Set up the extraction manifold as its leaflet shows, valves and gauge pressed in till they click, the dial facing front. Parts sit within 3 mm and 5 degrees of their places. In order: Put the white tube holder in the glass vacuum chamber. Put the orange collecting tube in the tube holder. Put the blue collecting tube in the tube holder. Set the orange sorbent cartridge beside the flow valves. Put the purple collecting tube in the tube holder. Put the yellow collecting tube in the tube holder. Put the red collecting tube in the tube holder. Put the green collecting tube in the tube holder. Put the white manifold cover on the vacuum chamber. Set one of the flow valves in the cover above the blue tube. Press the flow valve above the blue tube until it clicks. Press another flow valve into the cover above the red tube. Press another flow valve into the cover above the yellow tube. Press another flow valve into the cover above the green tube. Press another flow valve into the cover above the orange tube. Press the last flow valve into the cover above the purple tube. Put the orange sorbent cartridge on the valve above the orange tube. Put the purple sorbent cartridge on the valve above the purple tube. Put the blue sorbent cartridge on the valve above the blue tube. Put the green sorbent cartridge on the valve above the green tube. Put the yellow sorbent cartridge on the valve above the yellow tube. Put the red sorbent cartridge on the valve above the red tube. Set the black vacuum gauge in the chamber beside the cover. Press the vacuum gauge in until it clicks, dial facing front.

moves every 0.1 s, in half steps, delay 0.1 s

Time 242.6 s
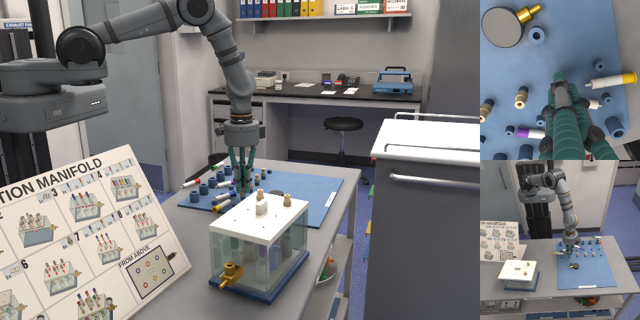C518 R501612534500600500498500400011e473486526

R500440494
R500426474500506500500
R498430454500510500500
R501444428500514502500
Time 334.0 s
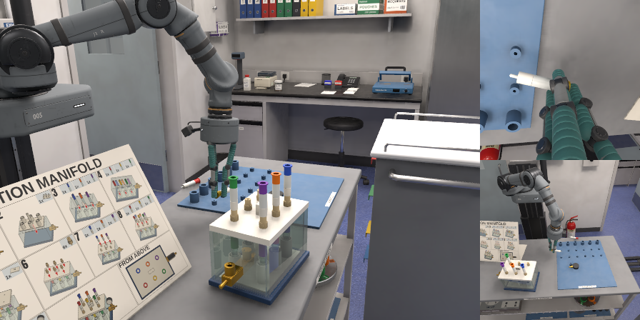C518 R484604509493599487549492413018e454487503

R514468448464482514500
R514470452464484514500
R514470454464484512500
R514470452464484512500
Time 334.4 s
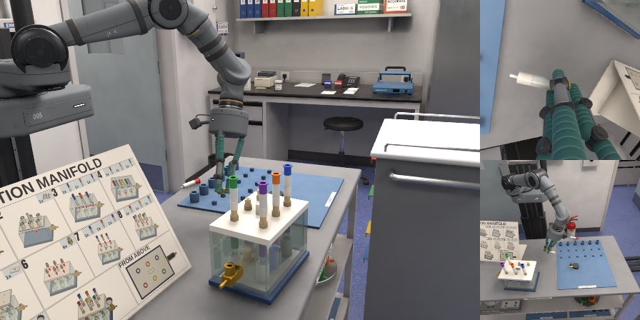C518 R487596496486591460563477425018e459488509

R512470452464484512500
R514470454464486512500
R514470456464486512500
R514470456462486510500
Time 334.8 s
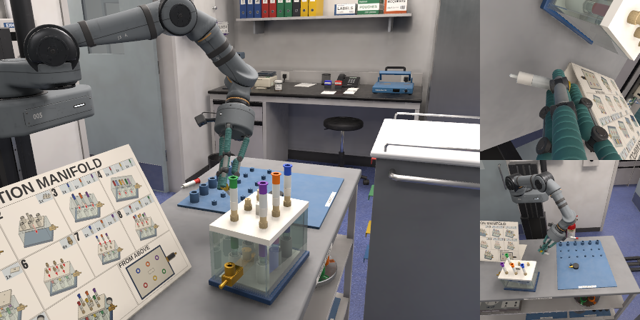C518 R490590487484578440572467438018e463492515

R514470454462486510500
R514468454462488508500
R514468454462490508500
R514466452462488506500
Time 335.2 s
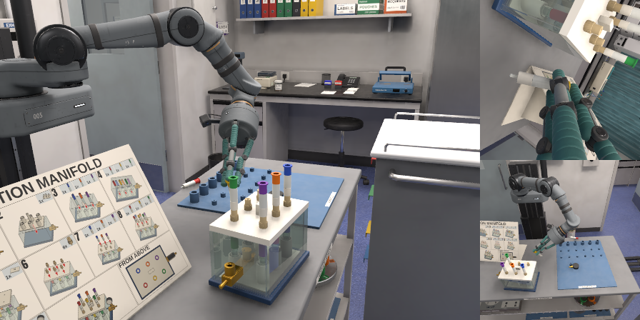C518 R494582476486556418580458458018e467499520

R516466452462488506500
R516464450460490506500
R518462446460490504500
R520458442462490502500
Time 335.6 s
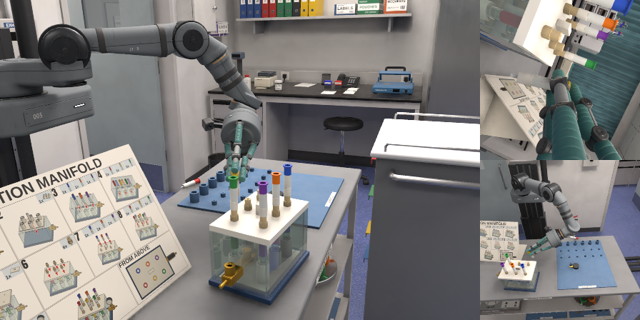C518 R497575466490530405585453476018e469507522

R520456438462490502500
R520458440466492502500
R516464448472492502500
R510478470484496500500
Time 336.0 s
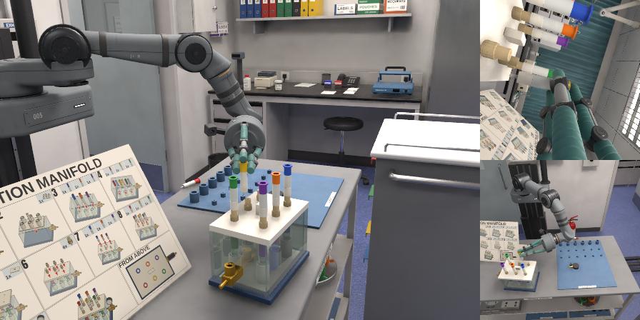C518 R501565453496505400587450495018e471514517

hold
hold
hold
R500508500504500500500
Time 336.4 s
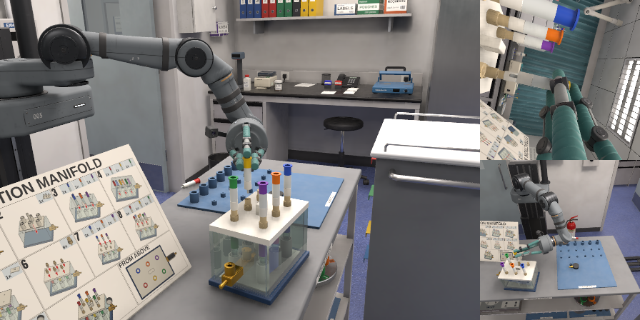C518 R503563449498498400587450500018e472516515

R500514498506500500500
R500518498
R500520500502500500500
R500520500
